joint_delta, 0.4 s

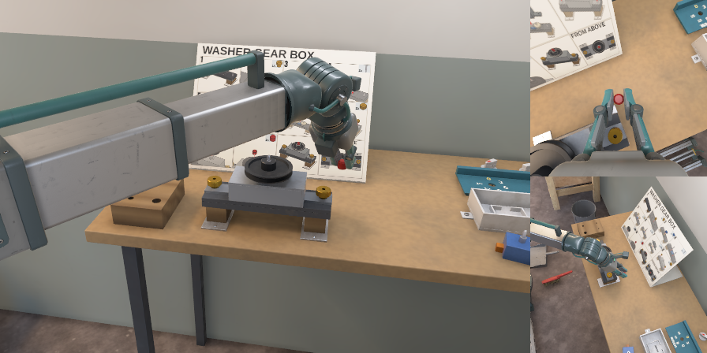R joints 39 92 146 146 14 -56 156, 764 -525 121, 58 -21 -79, -34 -94 0, 16. Torso joints 582. Camera -53 -495 507, 87 13 -47, 16 -99 2

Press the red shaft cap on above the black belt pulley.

R461544455455484461531484
